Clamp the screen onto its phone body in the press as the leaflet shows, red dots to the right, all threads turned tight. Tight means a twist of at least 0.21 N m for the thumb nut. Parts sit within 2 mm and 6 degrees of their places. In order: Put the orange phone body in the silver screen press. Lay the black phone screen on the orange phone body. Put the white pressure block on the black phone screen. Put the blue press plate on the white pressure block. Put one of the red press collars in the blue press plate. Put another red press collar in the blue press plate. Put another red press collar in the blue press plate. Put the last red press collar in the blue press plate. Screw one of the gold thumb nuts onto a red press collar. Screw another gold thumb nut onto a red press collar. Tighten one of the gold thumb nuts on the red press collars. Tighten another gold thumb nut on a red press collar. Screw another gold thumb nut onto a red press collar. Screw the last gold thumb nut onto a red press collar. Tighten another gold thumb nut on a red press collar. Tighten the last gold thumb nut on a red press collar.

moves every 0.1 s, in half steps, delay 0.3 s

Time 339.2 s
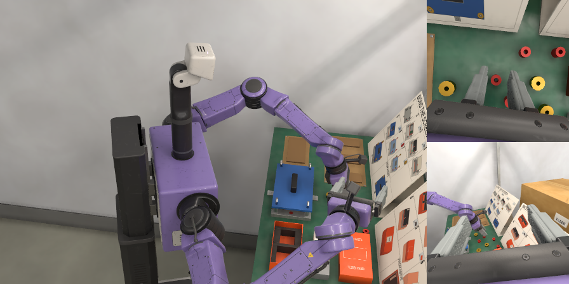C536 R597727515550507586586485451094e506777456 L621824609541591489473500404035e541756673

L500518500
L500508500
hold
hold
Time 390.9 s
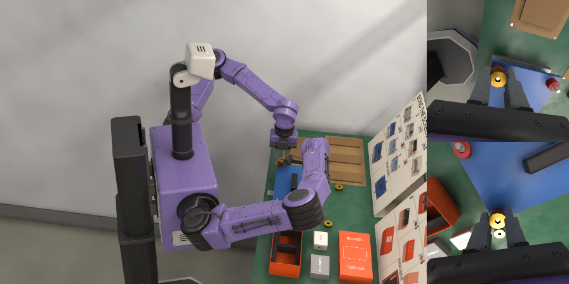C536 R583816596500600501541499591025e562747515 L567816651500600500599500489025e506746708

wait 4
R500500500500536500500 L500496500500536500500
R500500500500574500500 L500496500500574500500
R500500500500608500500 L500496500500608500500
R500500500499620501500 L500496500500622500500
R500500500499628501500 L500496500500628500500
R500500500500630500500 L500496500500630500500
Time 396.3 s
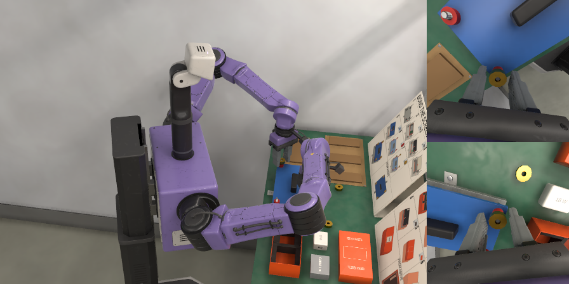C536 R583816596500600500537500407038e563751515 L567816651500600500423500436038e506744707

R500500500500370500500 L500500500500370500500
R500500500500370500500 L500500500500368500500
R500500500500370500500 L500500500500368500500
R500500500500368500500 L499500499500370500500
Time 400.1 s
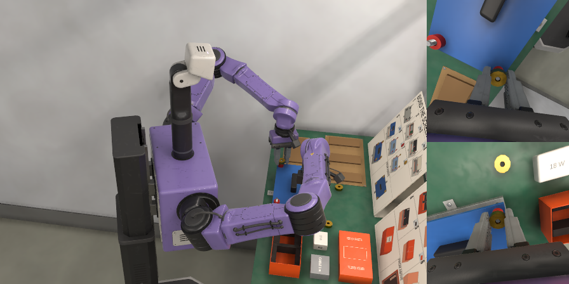C536 R583817596500600500464500407025e563751515 L567816651500600500400500493025e506744707

R500500500500622500500 L499502499500616500500
R500500500501606501500 L499502499500604500500
R500500500501570501500 L499502499500570500500
R500500500500536500500
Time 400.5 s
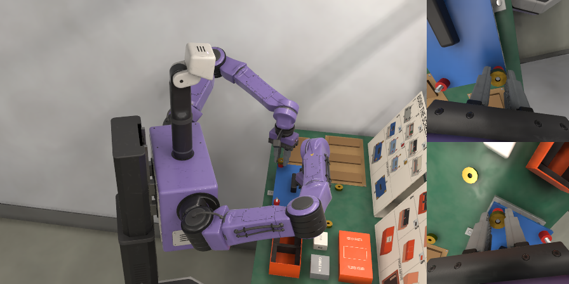C536 R583817596500600500408500461025e564753515 L567816651500600500423500564025e506744707

hold
hold
hold
R500500500500522500500
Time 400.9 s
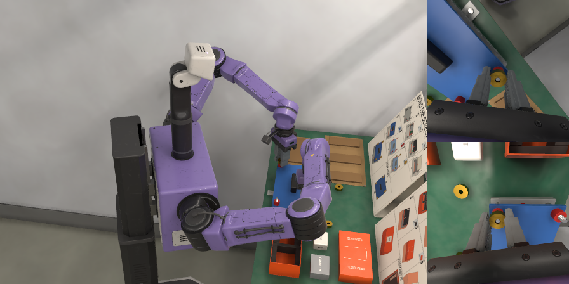C536 R583817596500600500400500499025e564755514 L566816651500600500452500588027e506743707

R500500500500538500500
R500500500500536500500
hold
hold
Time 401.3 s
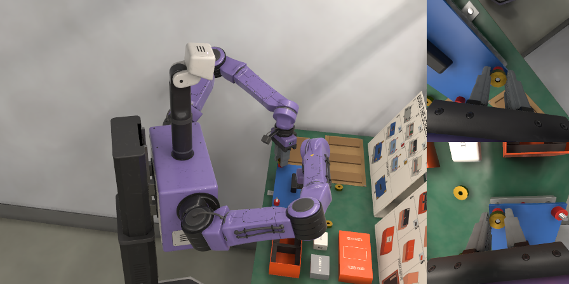C536 R583817596500600500400500505025e564754514 L566816651500600500452500588026e506743707

hold
R500500500500502500516 L501502499500502500516
hold
hold
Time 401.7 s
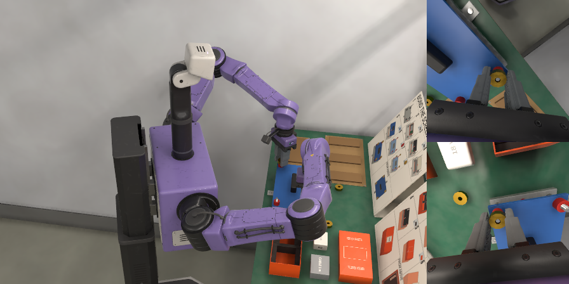C536 R583817596500600500401500517026e564755514 L566816651500600500453500588026e506743706

hold
hold
hold
hold
hold
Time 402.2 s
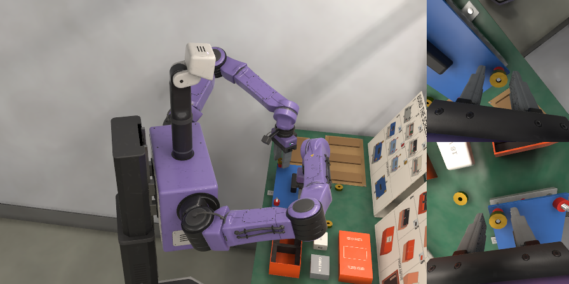C536 R583817596500600500402500518042e564755514 L567817651500600500453500588042e506743706

L499500501
L499502501
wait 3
R501484499500498500500 L500484500
R501468499500490500500 L500468500
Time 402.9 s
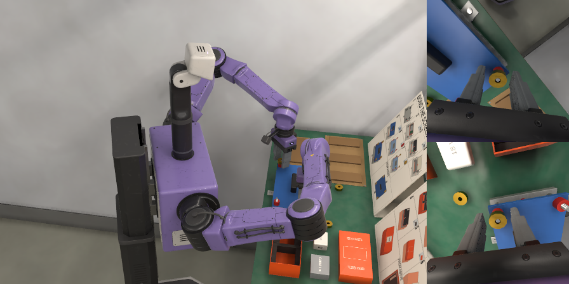C536 R583817596500600500402500518042e565755514 L567817651500600500453500588042e506744707

R504454496500464500500 L500446500
R507452493500436500500 L499434499
R513464491500410500500 L500438500
R517478489500396500500 L500452500
R519492488500388500500 L500474500500500500500
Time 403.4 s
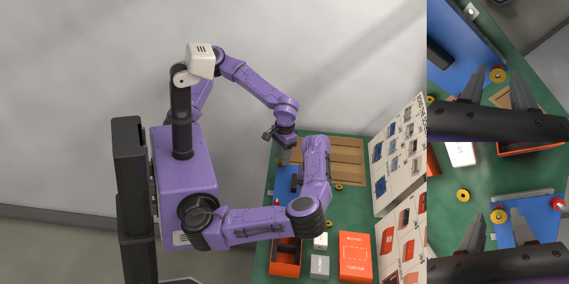C536 R584812596500600500401500510042e564753514 L567812651500600500453500588042e505742706

R519498488500386500500
R519500488500386500500 L500498500
R517500489500386500500
R517500489500386500500
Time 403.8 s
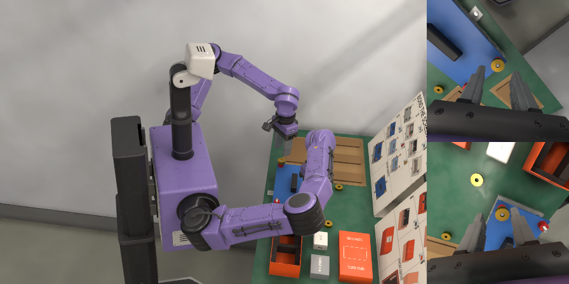C536 R586807594500600500412500452042e562749513 L566803651500600500453500588042e503739705

R519500488501386499500
R520500490501386499500
R519500488501384499500
R517500489499384499500
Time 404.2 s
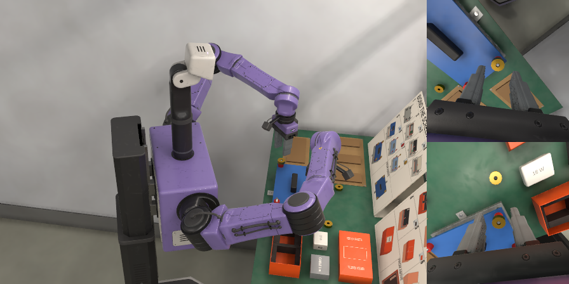C536 R589807592499600500465500406042e562748513 L566803651500600500453500588042e503739705

R517500489499386499500
R517498489500386500500
R519500488500386500500
R519500488500386500500
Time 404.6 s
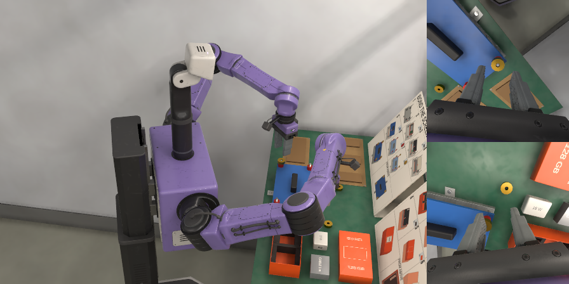C536 R593807590500600500535500406042e561747512 L567803651500600500453500588042e503739705

R519502488501386499500
R517512489501386499500
R517528489500390500500
R513556491500418500500
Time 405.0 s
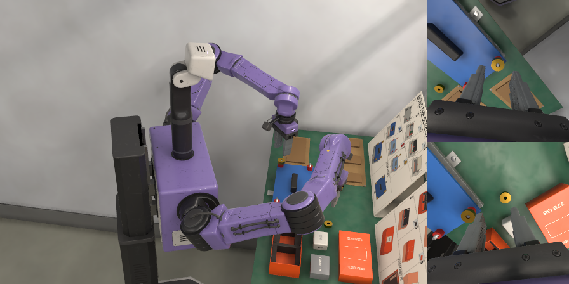C536 R596807588500600500588500452042e561747512 L567803651500600500453500588042e503739705

R509574495500450500500
R503572497
R500556500
R499530501
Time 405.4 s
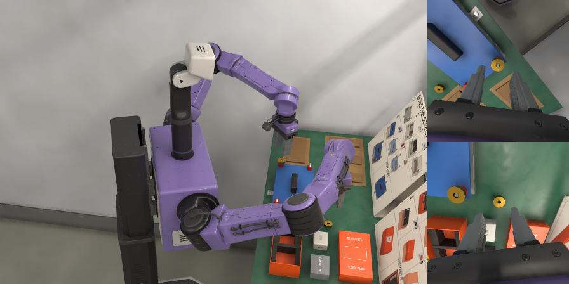C536 R599812586500600500599500515042e561748512 L566803651500600500453500588042e503739705

hold
R500502500500500500500
hold
hold
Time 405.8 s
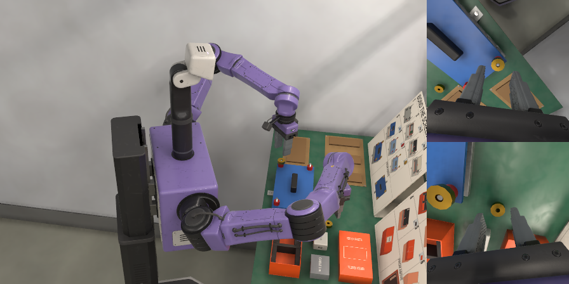C536 R600823586500600500597500524042e563753511 L567803651500600500453500588042e503739705

R499510499
R499522499
R499532499
R501536499
R501536499
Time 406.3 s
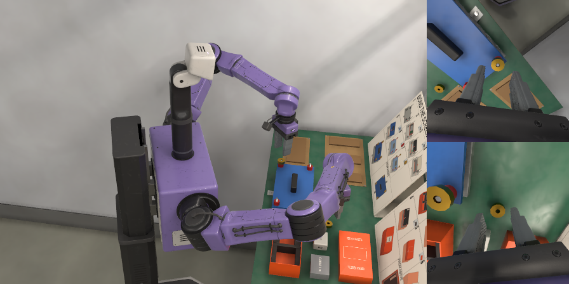C536 R600823586500600500597500524042e563753512 L567803651500600500453500588042e503739705

R500530500
R500518500
hold
hold
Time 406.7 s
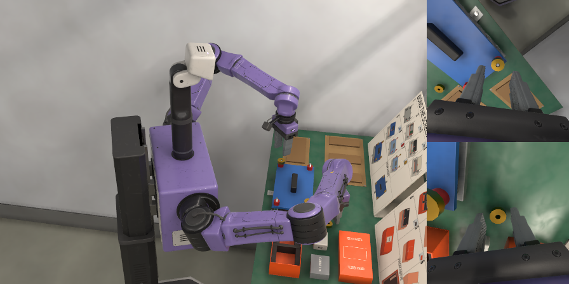C536 R600829586500600500597500524042e564756512 L567803651500600500453500588042e503739705

hold
R500500500500500500460
R500500500500500500460
R500500500500500500469
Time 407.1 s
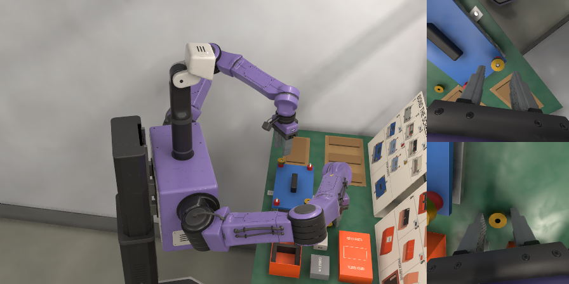C536 R600832586500600500597500524042e565757512 L566803651500600500453500588042e503739705

hold
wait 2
L510498496500486500500
L523500492500470500500
L539502486500448500500
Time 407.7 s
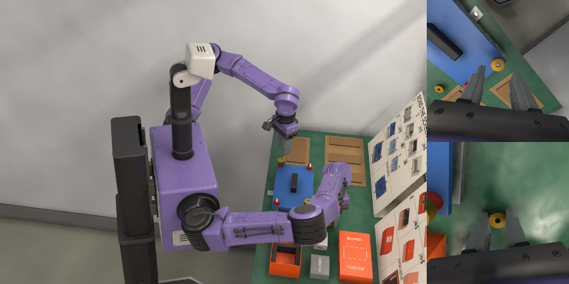C536 R600832586500600500597500524027e565757512 L566803651500600500453500588042e503739705

L552504480500428500500
L565506476500408500500
L573506471500396500500
L578508469500390500500
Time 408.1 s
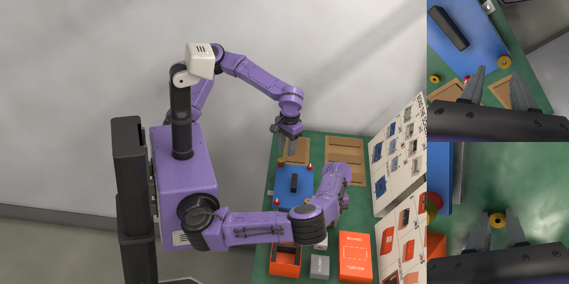C536 R600832586500600500597500524027e565757512 L571803650500600500435500576042e506738703

L579508468499390499500
L581508470500388497500
L581508470500388497500
L579506471500388497500
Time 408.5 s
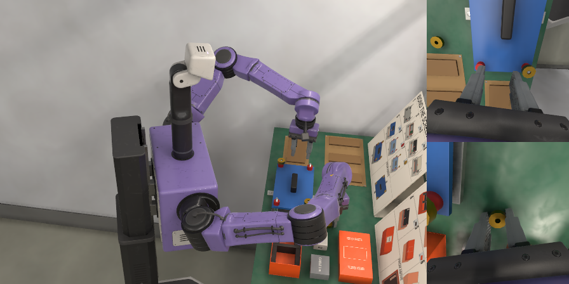C536 R600832586500600500597500524027e565757512 L584804645499600500403499523042e516738695

L578506469499388499500
L579506471499388499500
R500498500 L581510470501388499500
R500484500 L579524471501390499500
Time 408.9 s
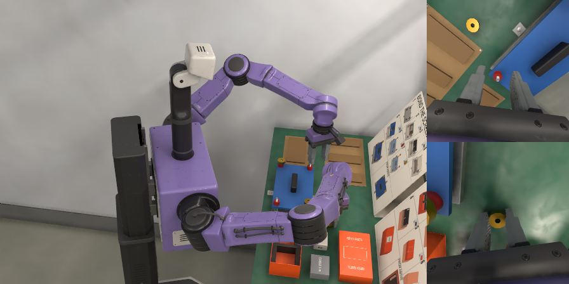C536 R600832586500600500597500524027e565757512 L598805639499600500410500455042e527739685

R500466500 L573540471501398499500
R499440501 L552562480500428497500
R499416501 L529576490500460497500
R499396501500498500500 L510570499
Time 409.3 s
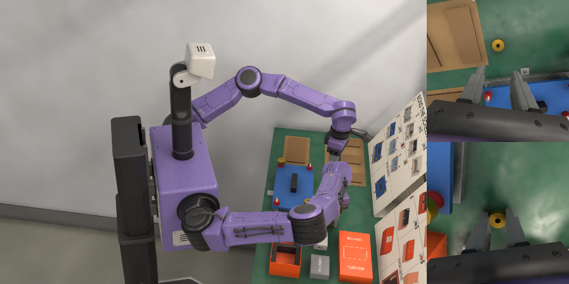C536 R600830585500600500597500524027e565757512 L612808634499600500459500409042e536744672

R493384504500492500500 L501552501
R473396509500464500500 L499528501
R450420516499432499500
R431454523499406499500 L500504500
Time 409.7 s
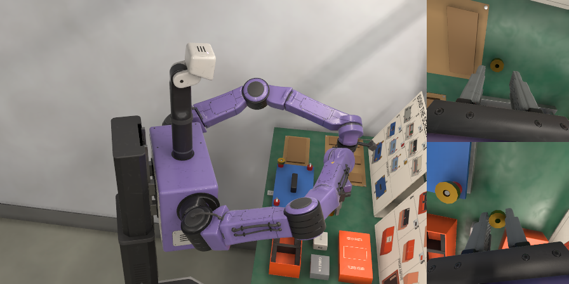C536 R600815586500600501597500525027e562751511 L618820632500600500483500401042e542752666

R424478526499394501500
R420494528499390501500
R421498529499388501500
R420500528500388500500
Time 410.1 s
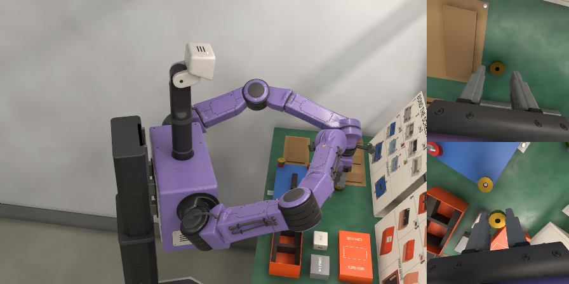C536 R591802589501600500578499563027e559743511 L617823632500600500483500401042e542754667

R420500528500390500500
R420500528500390503500
R422500528499392501500
R428500525500400500500
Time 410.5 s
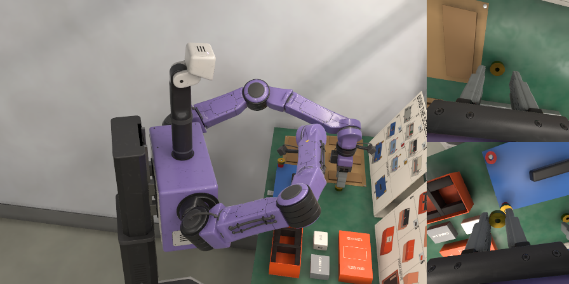C536 R577802594501600500520500598027e558741512 L618823632500600500483500401042e542754667

R437500523500412500500
R453506516501434501500
R468510510500456503500
R484510506
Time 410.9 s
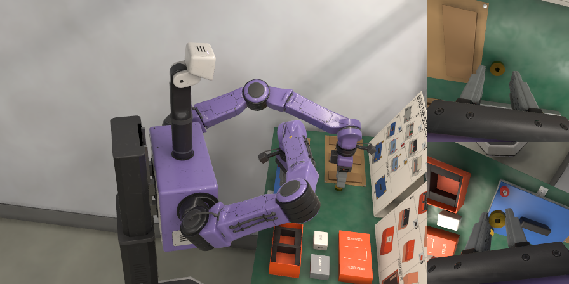C536 R563802599501600500456500590027e557739515 L618823632500600500483500401042e542754667

R494504503500492500500
hold
hold
L499510501
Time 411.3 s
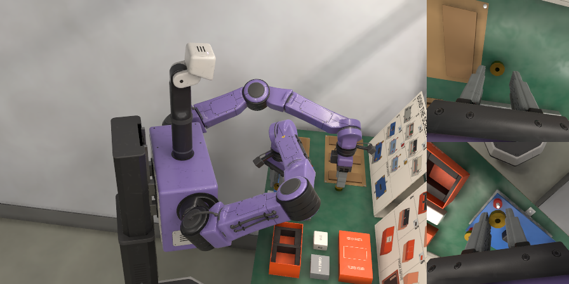C536 R558803601499600500435500576027e558739517 L618823632500600500483500401042e542754667

L499522501
L499532501
L499536501
L500534500
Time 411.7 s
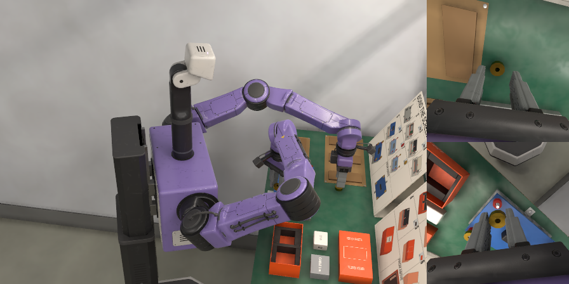C536 R558803600500600500434500575027e558739517 L617824632500600500483500401042e542754667

L499530499
L499518499
hold
hold
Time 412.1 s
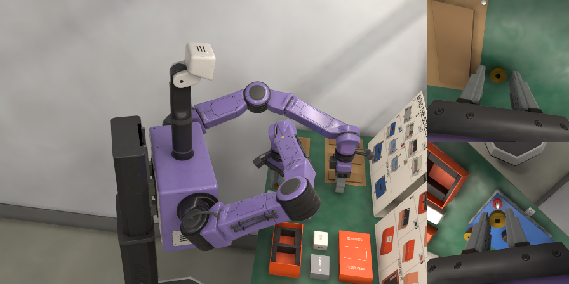C536 R558803601500600500434500575027e558739517 L617830632500600500483500401042e543757667

hold
L500500500500500500460
L500500500500500500460
L500500500500500500466
hold
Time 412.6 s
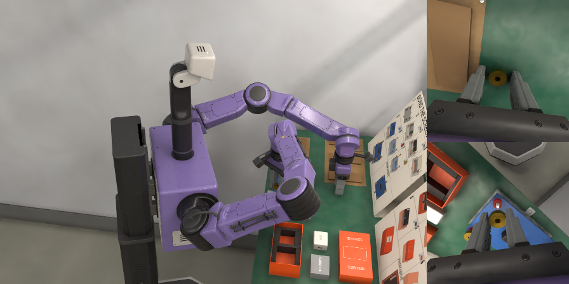C536 R558803601500600500434500575027e558739517 L617832632500600500483500401042e543758668

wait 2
L500484500
L500466500
L500438500e490464493
L500416500
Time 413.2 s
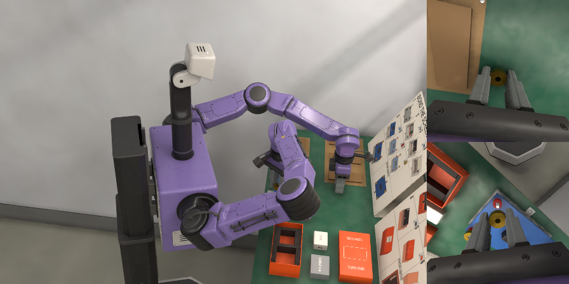C536 R558803601500600500434500575027e558739517 L617832632500600500483500401027e543758668

L499394501500498500500
L496386501500490500500
L486398508499458501500
L477422513500424503500
